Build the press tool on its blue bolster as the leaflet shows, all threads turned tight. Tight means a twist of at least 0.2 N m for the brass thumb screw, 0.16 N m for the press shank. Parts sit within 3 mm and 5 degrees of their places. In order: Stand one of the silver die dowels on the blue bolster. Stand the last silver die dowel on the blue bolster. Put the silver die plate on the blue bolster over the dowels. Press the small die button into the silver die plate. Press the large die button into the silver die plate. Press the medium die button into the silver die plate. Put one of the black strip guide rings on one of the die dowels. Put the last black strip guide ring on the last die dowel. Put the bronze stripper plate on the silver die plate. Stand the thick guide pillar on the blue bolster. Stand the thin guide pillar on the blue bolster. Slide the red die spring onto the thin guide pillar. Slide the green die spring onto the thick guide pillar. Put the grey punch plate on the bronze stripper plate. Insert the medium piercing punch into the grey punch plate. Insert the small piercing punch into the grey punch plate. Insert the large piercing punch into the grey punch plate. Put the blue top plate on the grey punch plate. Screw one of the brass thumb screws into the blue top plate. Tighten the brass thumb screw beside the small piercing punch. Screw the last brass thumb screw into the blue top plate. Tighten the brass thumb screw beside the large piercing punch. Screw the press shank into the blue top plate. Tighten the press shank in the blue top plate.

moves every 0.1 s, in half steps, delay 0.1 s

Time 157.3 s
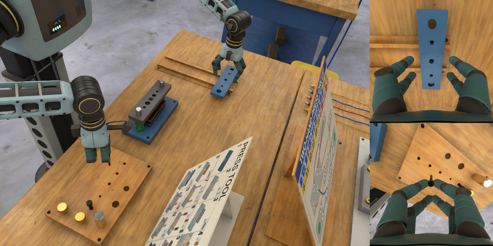C549 R457673369500600499515499401007t519488630i519511630m481507630r481496631e386603346 L557688482500600500590500457066t519541631i519459631m481459631r481541631e501613530

R539448644502476501500e602458527
R539450644502476501500e608456537
R541450645503474499500
R541458645503474499500
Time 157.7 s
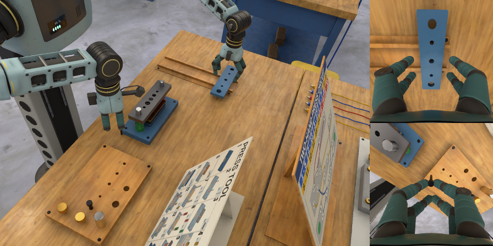C549 R463665391500600499527499404007t519488630i519511630m481507630r481496631e401596350 L557688482500600500590500457066t519541631i519459631m481459631r481541631e501613530

R541468646503474499500
R540488642502476501500
R536506633503478499500
R528516605503482499500e579500562
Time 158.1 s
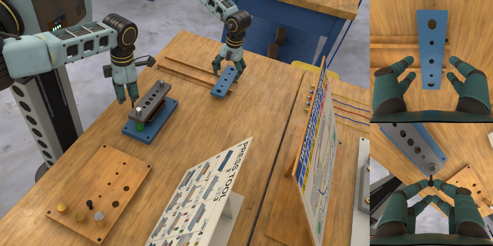C549 R470659412500600499540499408007t519488630i519511630m481507630r481496631e417592359 L557688482500600500590500457066t519541631i519459631m481459631r481541631e501613530

R520518577
R511514545503492499500
R504512522
R500510508
